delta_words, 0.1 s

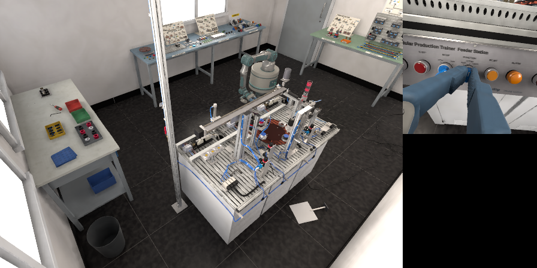R 648 1524 2148, 59 29 -75, -80 17 -57, 7. Base. Camera 2240, 0 68 73, 100 0 0

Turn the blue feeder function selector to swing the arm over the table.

R right 1 down 3 near 6 tipaway 7 cw 4 tipright 10 close 7
